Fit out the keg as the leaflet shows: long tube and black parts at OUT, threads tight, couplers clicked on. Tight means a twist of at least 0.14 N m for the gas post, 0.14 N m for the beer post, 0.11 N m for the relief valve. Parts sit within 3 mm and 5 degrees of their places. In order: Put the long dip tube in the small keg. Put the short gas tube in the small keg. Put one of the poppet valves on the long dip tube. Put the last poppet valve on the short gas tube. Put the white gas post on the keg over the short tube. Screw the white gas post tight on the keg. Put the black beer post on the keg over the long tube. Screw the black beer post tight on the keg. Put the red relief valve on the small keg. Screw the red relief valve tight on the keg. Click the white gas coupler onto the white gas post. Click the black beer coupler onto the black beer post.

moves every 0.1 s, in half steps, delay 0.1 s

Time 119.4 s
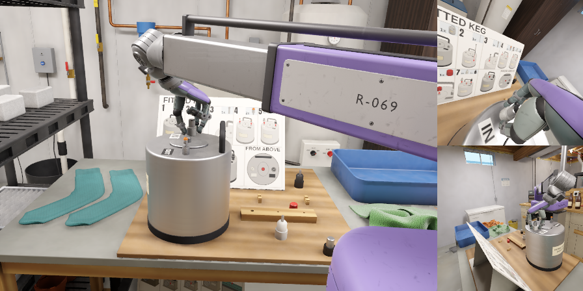C519 R482561462500600500571500571026t515526622i524567623m506567622r492528565l483531557e483512421

R503498498501390502500i500501500m500501500r500501506l500500508
R503498498501390502500t500501500i500501500m500501500l500500506
R503498498501390502500i500501500r499503506l500501509
R503498498502390503500r499502505
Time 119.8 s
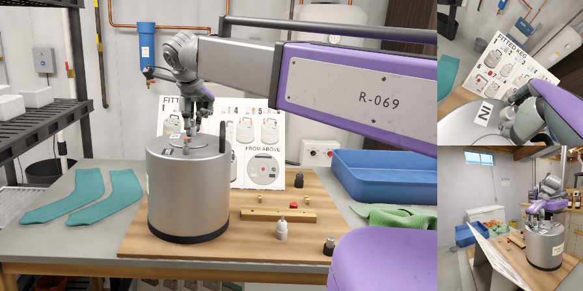C519 R483561462501600499504501600028t515526622i524568623m506568622r492530572l482531564e501512415

R504498499501390504500r500501504l500501505
R504498499500390503500r500500502
R503498500500392503500r500500502l500501502
R503498500500392503500l500501502
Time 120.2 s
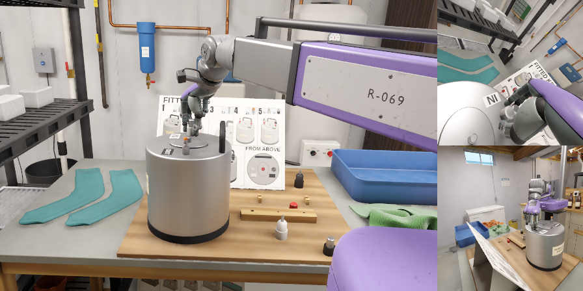C519 R483561462501600500435501576027t515526622i524569623m506568622r491531577l482532569e517512422

R503498500500390503500l500501502
R503496500500388503500
R502496499498396504500
R502496499498432504500
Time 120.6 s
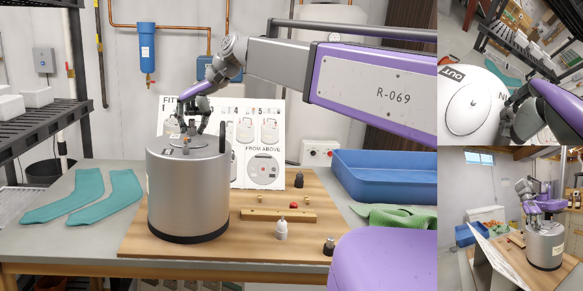C519 R483561462501600501401501513027t515526622i524569623m506568622r491531578l482532570e522512439

R502498499497470502500
hold
hold
hold
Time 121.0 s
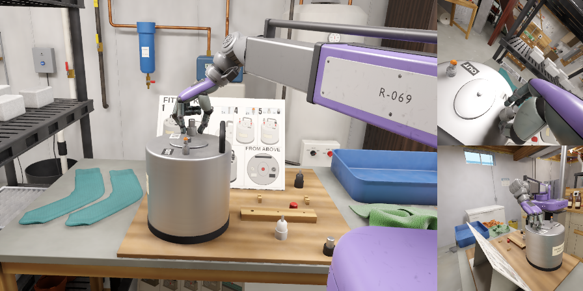C519 R483561462500600499400500500027t515526622i524569623m506568622r491531578l482532570e522512443

Rt500504500i500495500m501498501
R502498499500502500500t500506500i500493500m501496501
Ri500493499m500495500
Rt500500499i500494499m500494500
R502498499500502500500i499499500m500494500
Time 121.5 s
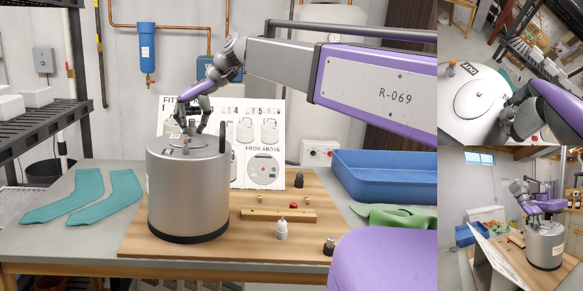C519 R483561462500600499400500501020t515529623i524563623m506564623r491531578l482532570e522512443

R502498499500508500500t501510497i499497499m500496498r500500498l501500500
R503498498500520500500t502519494i498493498m499494496r500499496l501499497
R503496498500536500500t502519494i499492498m499494496l502499496
R502496499500564500500t502517495m499493497r500499496l502499496
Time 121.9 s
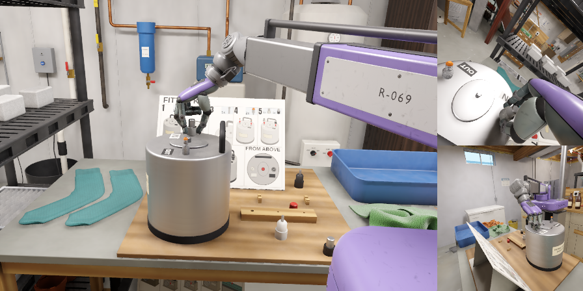C519 R483561462500600499400500510017t515531622i524563623m506563623r491531576l482532568e522512440

R502498499502588499500t502516495m500492497r500499496l502499496
R502498499503602500500t502518494i498490498m500492497r500499496l501499496
R500496497503602500500t503520492i498489497m500491496r500499496l501499496
R502496499503580500500t503522491i497488497m500489496r500499496l500500497
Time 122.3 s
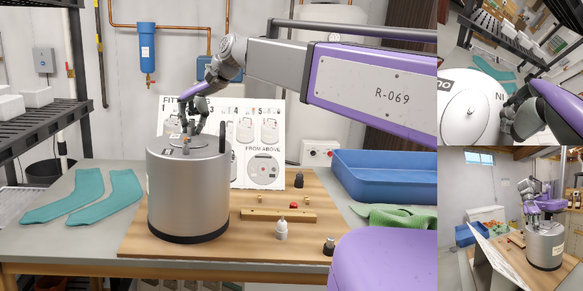C519 R483561462500600499423501564017t515531622i524563623m506563623r492529572l484530562e519512424

R502496499503554500500r500499496l500500497
R502496499502538499500r500499496
R502496499502534499500r500499496l500501498
R502496499500532500500t504516494i499492498m499493497r500500496
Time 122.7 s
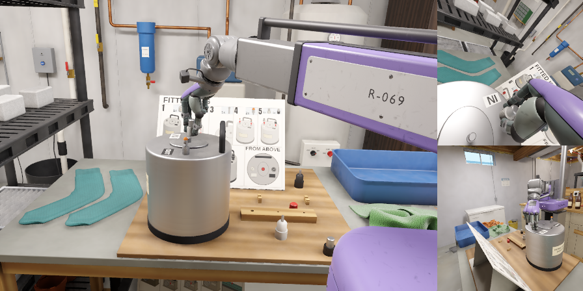C519 R483561462499600500451500587017t513531622i524562623m507563623r492528568l483530559e513512418

R502498499500532500500i499493498l500501499
R502498499500532500500t506516494r500500497
R502496499502532499500t506519493i498492498m500491496r500500497
R503496500502522499500t507521492i498491497m500489495r500501498
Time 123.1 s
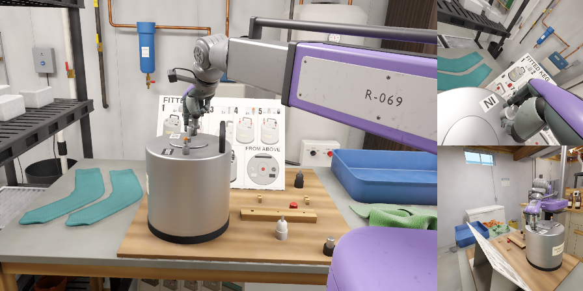C519 R482561462499600500472500596017t512531622i524562623m506564623r492528565l483531557e509512415

Rt508523491i498489497m499488495r500501498
hold
Rt509523491
hold
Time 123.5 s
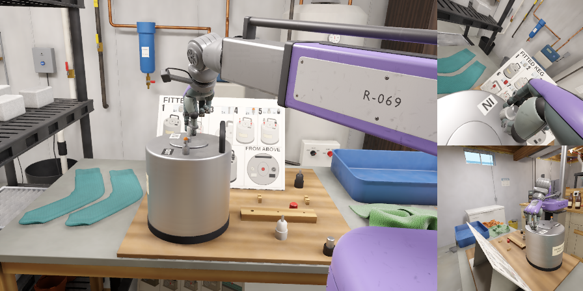C519 R483561462500600500478500598016t512531622i525561623m506563623r492529564l483531557e508512415

R502496499500506500500
R502496499500518500500
R502498499500526500500
R502498499500530500500
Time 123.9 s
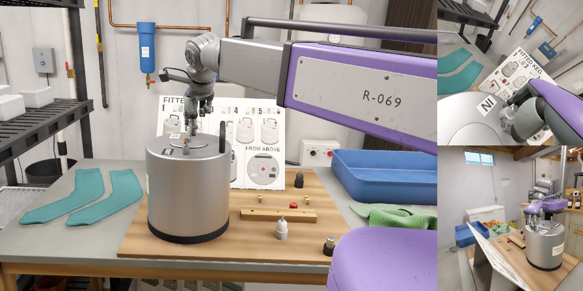C519 R483561462500600500488500599016t512531622i525561623m505563623r492529564l483531557e506512414

R502496499500526500500t510523491i497489497
hold
hold
Rt512523491
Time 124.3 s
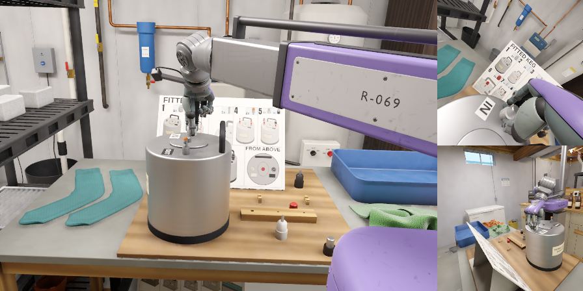C519 R482561462500600500499500600016t512532622i525561623m505563623r492529564l483531557e503512414

hold
R503498500500502500500
R502498499500512500500
R502496499500522500500
R502496499500526500500t513523490i496488496
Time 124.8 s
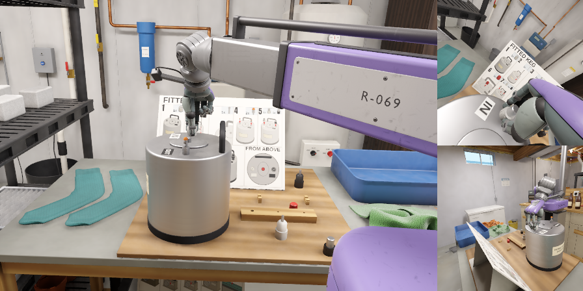C519 R483561462500600500503500600016t512532622i525561623m505563623r492529564l483531557e501512414

R503498500500526500500
hold
R502496499500508500500
Rt513524490i498486496m500492496
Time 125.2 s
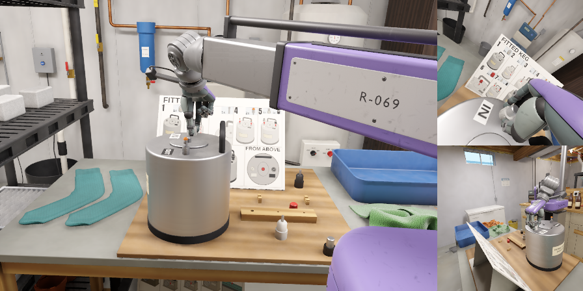C519 R483561462500600500516500599016t513531622i523563623m505561622r492529564l483531557e499512414

hold
hold
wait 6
R497498500500508500500
R497498500500518500500
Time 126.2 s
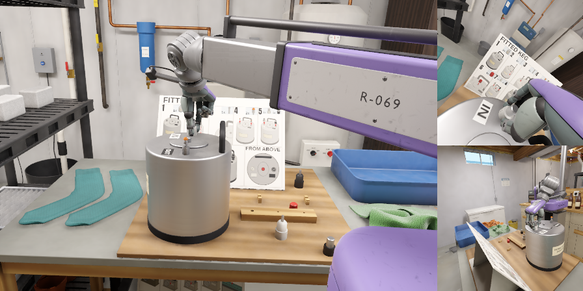C519 R483561462500600500518500598016t514531622i524563623m505561622r492529564l483531557e498512414

R497498500501522502500
R499498498501522502500
R502496499500514500500t507523490i497485496m500491497
hold
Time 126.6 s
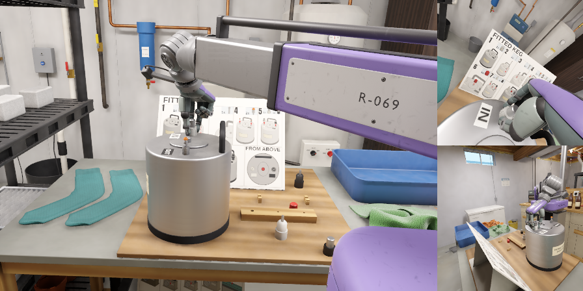C519 R483561462500600501531500595016t519531622i524562623m505562622r492529564l483531557e495512415

Rt505523491i497486496
Rt499519492i497486496m500490496
R503498498t496518493
hold
Rt495518493i498487496
hold
Rt494519492
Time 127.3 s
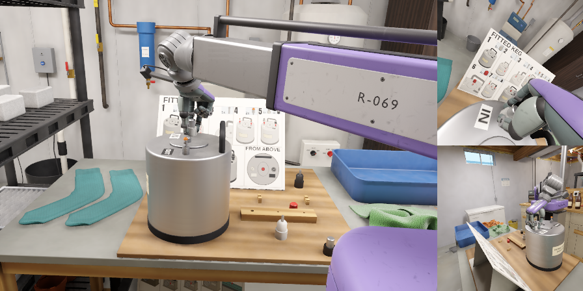C519 R482561462500600500531500595013t523534621i523561623m505562623r492529564l483531557e494512415

hold
Rt493519493
hold
Rt492519493
Rt491519492i498488497
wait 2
Rt490519492m501490496
hold
Rt489519492i499489497
hold
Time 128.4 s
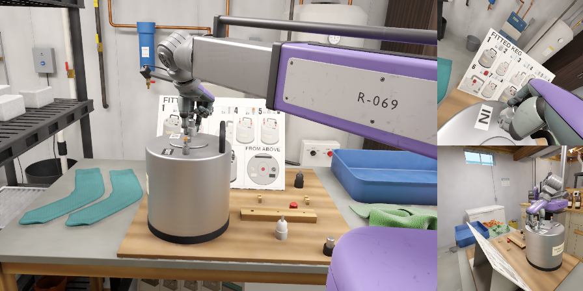C519 R482561462500600500532500595014t521532622i524560622m506563623r492529564l483531557e494512415

Rt488519491
hold
hold
R505498496
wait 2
Rt494510497i499495499m500495498r500500499
R505498496500496500500t501500500i500501500m500499500r500499500
R505498496500490500500t500499500m500501500r499500500
R505498496500482500500r500501500
R503498498500478500500t498499500i499500500m500501500
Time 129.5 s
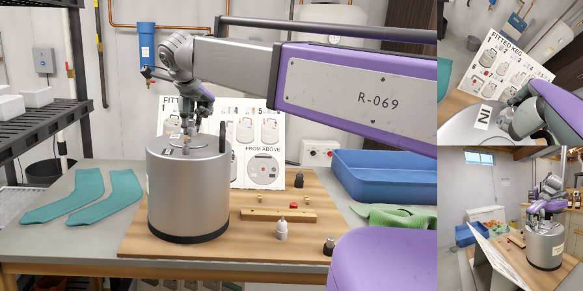C519 R482561462500600500528500596018t523531622i524562623m506564623r492528565l483531557e496512415

R503498498500480500500i500501500m500501500r500500499
R502498499500486500500t498496499i500504500m500505499r500499500
Rt495494499i500510500m500506499r499500503l499501504
R502498499t494495500i499507500m500504500l500500506
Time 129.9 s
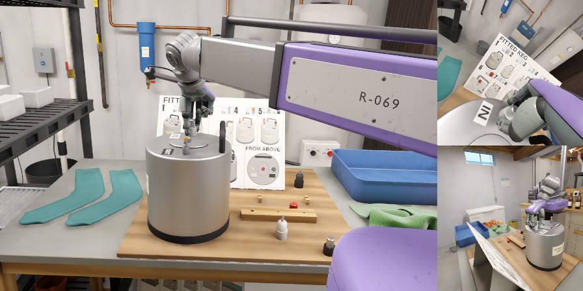C519 R483561462500600500517500599024t521528622i524566623m506567623r492529565l483531557e498512414

Rt496499501i500502500m500501501r499502509l500500510
Rt498501501i500498500l500500506
Rm500499500r500502505
Rt499501500r500501503l500501502
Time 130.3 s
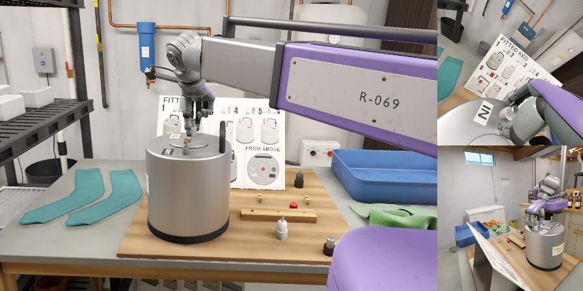C519 R483561462500600500517500599029t516525622i524569623m506570623r491531575l482531566e498512414

R502500499r500501503l500501505
hold
Rr500500501l500501502
Rl500500501
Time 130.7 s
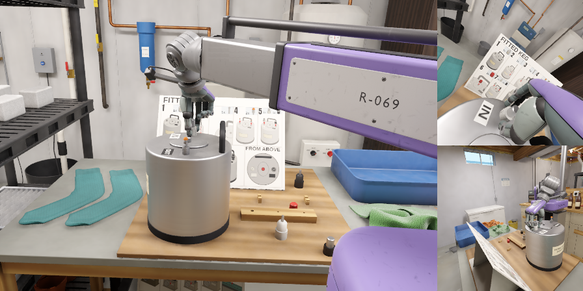C519 R482561462500600500517500599029t515526622i524569623m506569623r491531578l482532570e498512414

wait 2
Rt500504500i500494500m500497500
Rt500506500i500493499m500495500
R503498498500502500500i500493499m500495500
Rt500500499i500495499m500495500
R502498499500504500500t500500499i500501500m500497500
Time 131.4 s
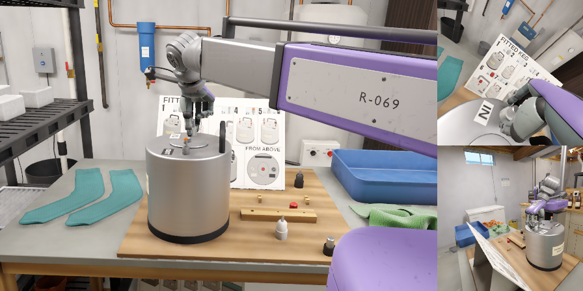C519 R483561462500600500518500598020t515529623i524563623m506565623r491531578l482532570e498512414

R502498499500508500500t500510497i499497499m500497498r500499498l501500499
R500498497501520502500t501519495i498493499m500494497r500499496l501499497
R502498499501530502500t502518495m500493497r500499496l502499496
R502498499500536500500i499492498r500499496l502499496
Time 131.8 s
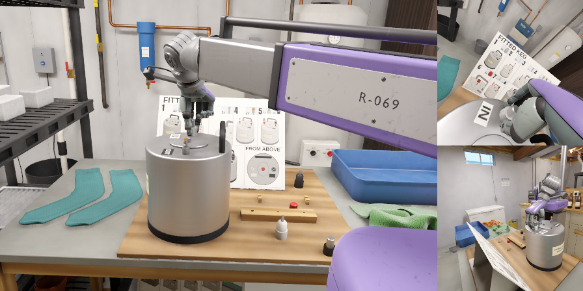C519 R482562462499600501526500596018t514531622i524563623m506564623r492531576l482531568e495513415

R503498500499536498500t503515495m499492497r500499496l502500496
R503498500500536500500r500499496l501499496
R502498499500534500500t505515495r500499496l501499496
R502498499500534500500t507518493i498493498m500491496r500499496l501500496
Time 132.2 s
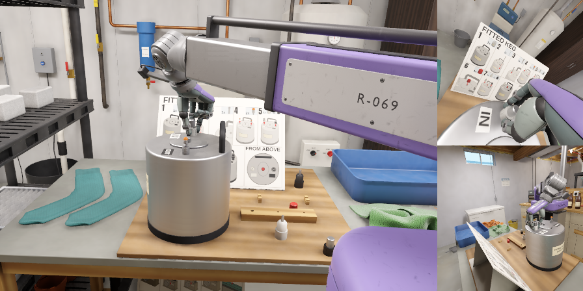C519 R482562462499600501549500587017t512531622i524562622m506564623r492529572l484530562e489512417

R502498499500534500500t508520493i498492498m500489496r500499496
R503498500500536500500t510522491i497491497m499488495r500499496
R504498499500534500500r500499496l500500498
R504496499499522498500t512522491m499487494r500500496
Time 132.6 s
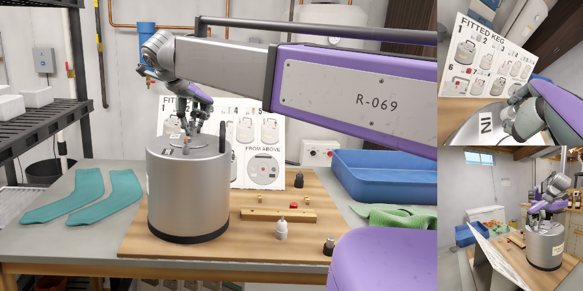C519 R482562462500600501568500574016t509532621i524562622m506564623r492528568l484530559e484512420

Rt513522491i498489497m500490496l500501499
hold
hold
Rt507511496i499494498m500495498
Rt499500500i499500500m500500499r500500501l500499500
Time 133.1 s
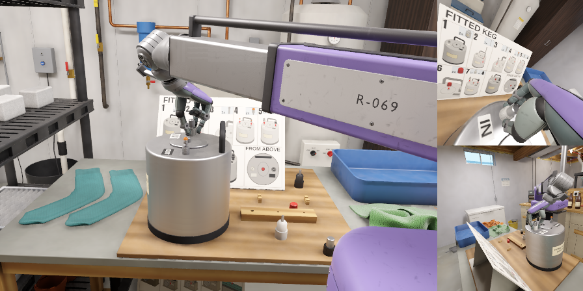C519 R483562462500600500572499569016t510532621i524563622m506562622r492528565l483531557e483512421

Rt500499500i499501500m500501500
R500494500
R500476500t501500500i500501500m500501500
R502454499t501500500i500501500m500501500r500500499
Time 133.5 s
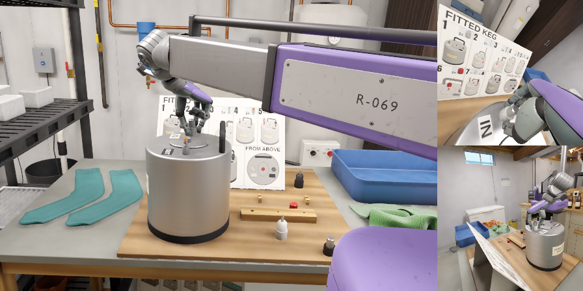C519 R482560462500600500572500569020t509529622i524565623m506564622r492528566l483530556e482511421

R509434496501504502500t501496500i500505500m500505500r499500500l500500501
R525426490500510500500t503492500i500509500m500508500r500501505l500499504
R551430478500516500500t504493500r500501506l499501507
R577440466500520500500t504496500i500504500r500500505l500501506
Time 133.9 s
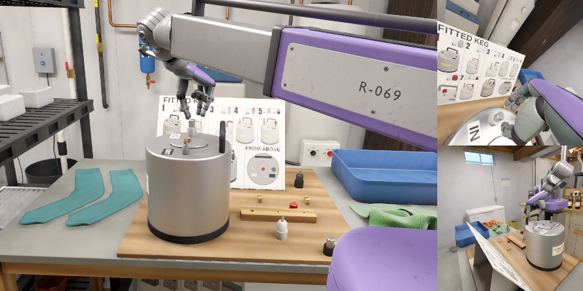C519 R487547460500600501576500565034t512523622i524572623m506571622r492529570l483530560e485500421

R596464455500524500500i500501500r499502507l499502509
R601484449500526500500r500501503l500501504
R603508448497528500500r500501503l500501502
R602524446497530500500r500501502l500501502
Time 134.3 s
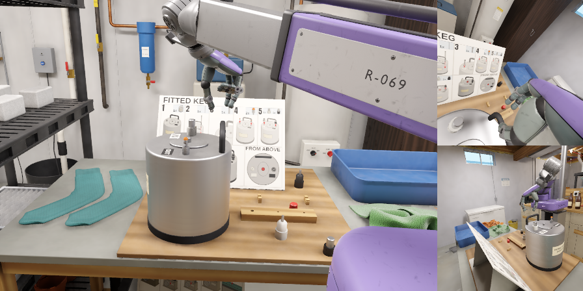C519 R506543451499600501586500551036t514522622i524573623m506572622r492530576l482532567e500497414

R597538447499532498500l500501504
R594548446499534498500
R590556447499534498500
R587562449499536498500
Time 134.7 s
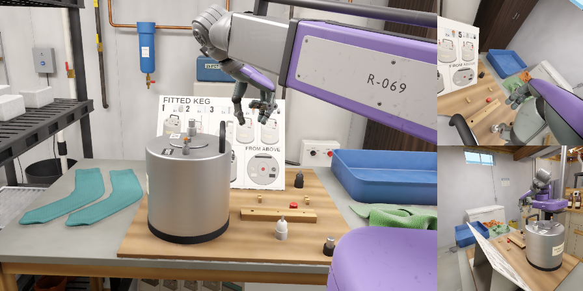C519 R524552441499600501595500531036t514522622i524573623m506572622r491531578l482532570e514504408

R582566450500536500500
R579570452500536500500
R578576454499536498500
R575578453499536498500
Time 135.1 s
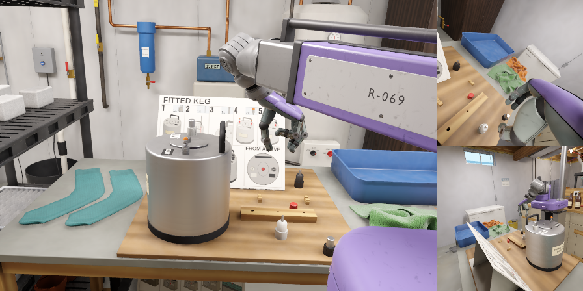C519 R539566432500600501600500507036t514522622i524573623m506572622r491531578l482532570e526516404

R571580455497534500500
R567580456498530501500
R565584457500528500500
R564586459500528500500
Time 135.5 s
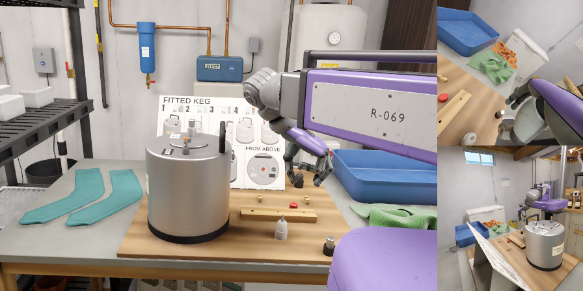C519 R553582423499600501599501485036t514522622i524573623m506572622r491531578l482532570e537530401

R561588461499526498500
R555588463497524500500
R540574471500518500500
R529556482500514500500
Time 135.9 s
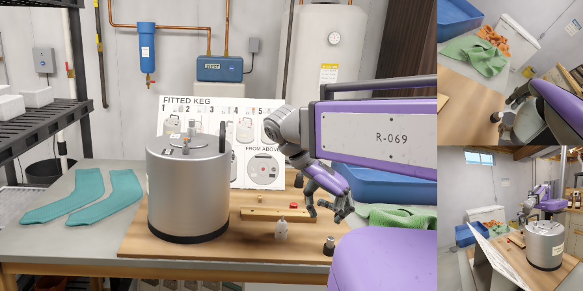C519 R563600416500600500595500469036t514522622i524573623m506572622r491531578l482532570e546543399

R515530489
hold
hold
hold
R504514499
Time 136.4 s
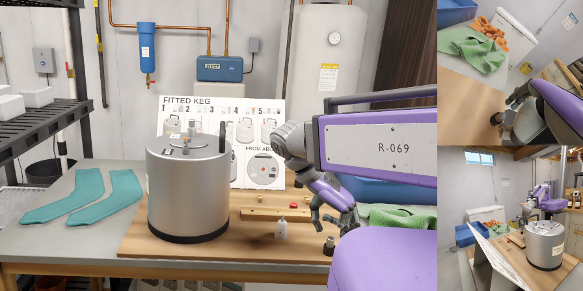C519 R565604415500600500594500466036t514522622i524573623m506572622r491531578l482532570e547547398

R504528499
R504538499
R502540499
R502540499
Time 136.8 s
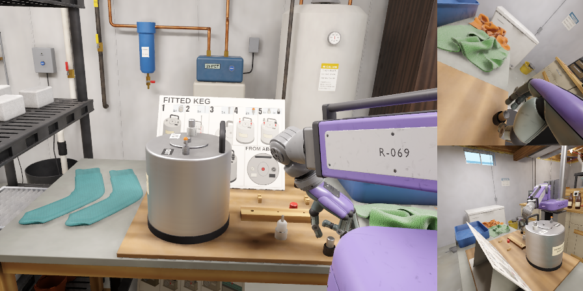C519 R565609415500600500594500466036t514522622i524573623m506572622r491531578l482532570e548552399

R502534499
R502520499
hold
hold
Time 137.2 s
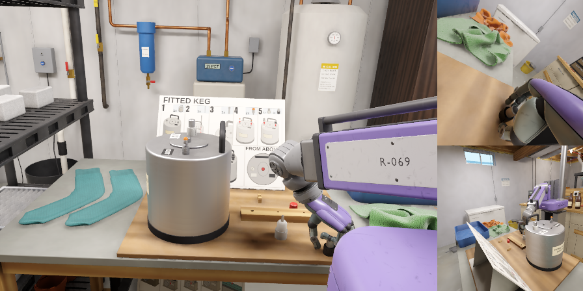C519 R565616415500600500594500466036t514522622i524573623m506572622r491531578l482532570e547556399

hold
Rt501503500i500498500m501498500
Rt501505500i500497500m501497500
Rm500497500
Rt500504500i500497500m500496500
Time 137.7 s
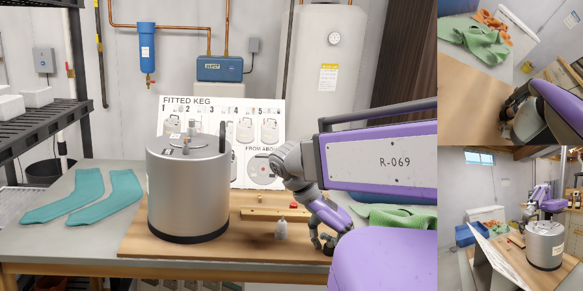C519 R565615415500600500594500466030t515526622i524571623m506570622r491531578l482532570e547556399

Rt500504500i500497500
Ri500497500m500497500
Rt500504500i500497500m500497500
Rt500504500i500497500m500497500
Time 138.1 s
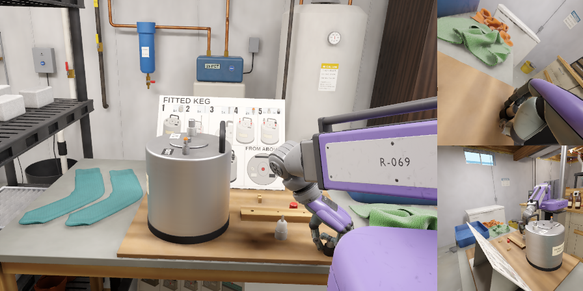C519 R565615415500600500594500466022t515530622i524567623m506566622r491531578l482532570e547556399

Rt500499500i500497500m500501500
Ri500497500
Rt500504499i499500500m500498500
Rt501512497i499497499m500495499r500499497l501500498
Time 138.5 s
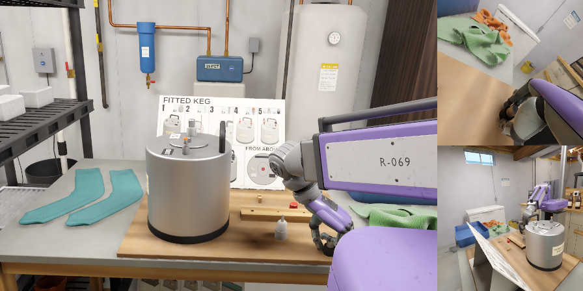C519 R565615415500600500594500466022t515529622i523565623m506566622r491531578l482532570e547556399

Rm500495499r500499496l501499496
Rt500509497i500495499r500499496
Rt500510497i500494499m499494498r500499496l501499496
Rt500511497m499493498r500499496l501500496
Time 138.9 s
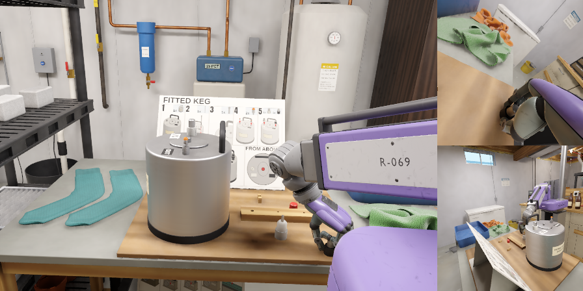C519 R565615415500600500594500466019t515532622i524565623m506566623r492530574l483531565e547556399

Rt501512496i499493498m500493497r500499496l501500496
Rm500492498r500499496l501500496
Rt501513496r500499496l501500496
Ri499494499m500492497r500499496l500500496
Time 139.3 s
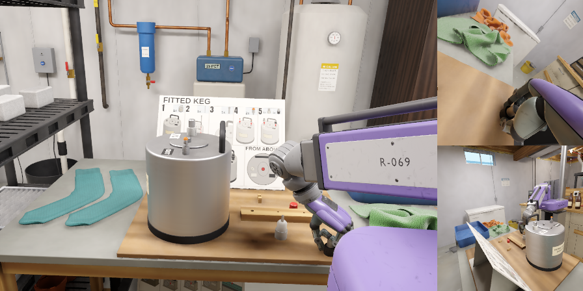C519 R565615415500600500594500466018t515532622i524564622m506565623r492529570l484531560e547556399

Rt501514495r500499496
Ri499493499r500500496
R502496499
R498476501500496500500
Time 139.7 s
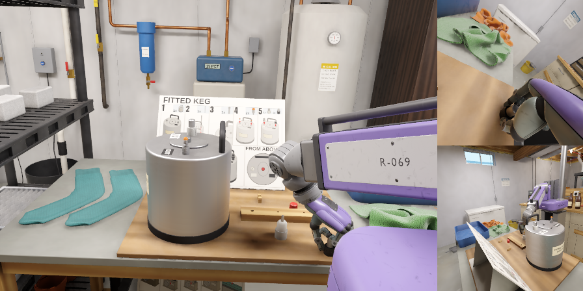C519 R565615415500600500594500466018t516532622i524564623m506565623r492528566l483531557e547556399

R492452503500490500500t500514495r500501497
R476424508500482500500
R461406511500476500500t501516494i499492498m500491497
R447396516500470500500t501517494
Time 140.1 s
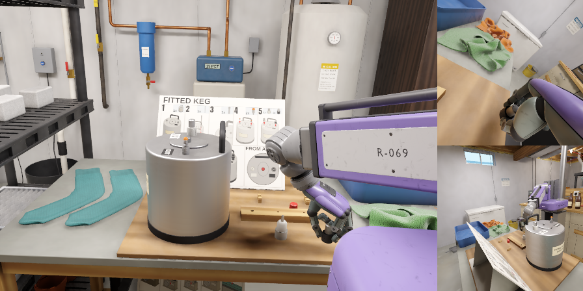C519 R561602416500600500597500476017t515532622i524564623m506565623r492529564l483531557e544545397

R443398517500468500500m499491496
R439400515500464500500i498492498
R439402515500462500500
R436406514500460500500
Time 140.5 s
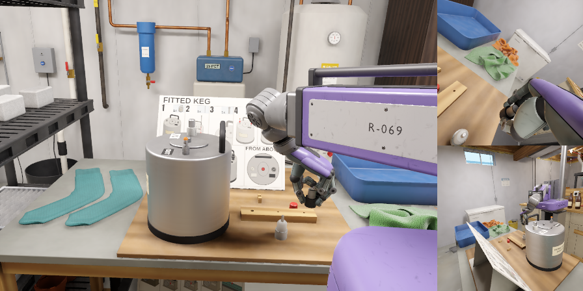C519 R549582419500600500600500500017t515532622i524564623m506564622r492529564l483531557e534529394

R435410515500460500500
R433416514500460500500
R432420515500460503500
R429424515500458503500
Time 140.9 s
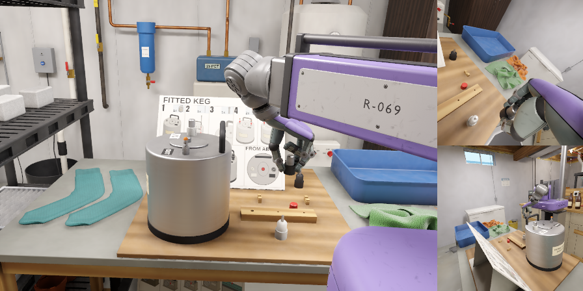C519 R535565422500600500596500527017t515532622i523564623m506564622r492529564l483531557e525516391

R429426515501458502500
R423428514500458500500
R418430513500458500500
R408436513500460500500
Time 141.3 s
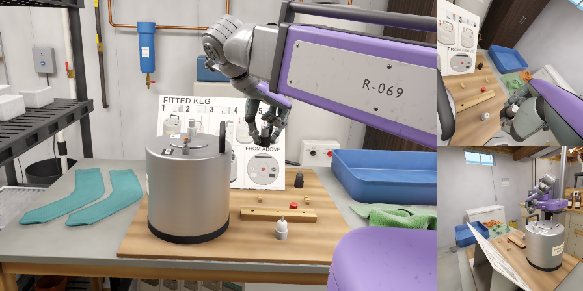C519 R520551425501600499585500553017t515532622i523564623m506564622r492529564l483531557e515504389

R402442512501460502500
R394456510501462502500
R390472508501464502500
R388498505501466502500
